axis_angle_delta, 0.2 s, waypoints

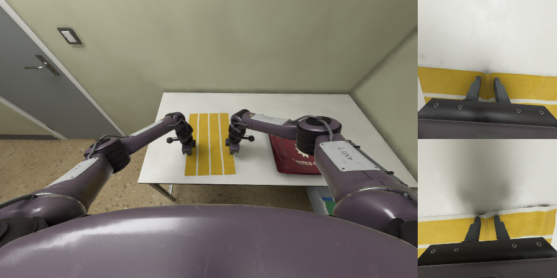R 521 -136 814, 0 0 -100, -100 -1 0, 28. L 512 118 814, 0 0 -100, 100 1 0, 27. Base. Head 0 57. Camera 125 0 1566, 54 0 -84, 0 -100 0

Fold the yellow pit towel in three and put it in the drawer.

right position: -0.1 -0.1 -0.2; rotation: 0.29 0.88 -0.38 0.1; gripper: 2.7
left position: -0.1 0.1 -0.4; rotation: 0.43 -0.85 0.31 0.2; gripper: 2.7
base: 0.0 0.0 0.0
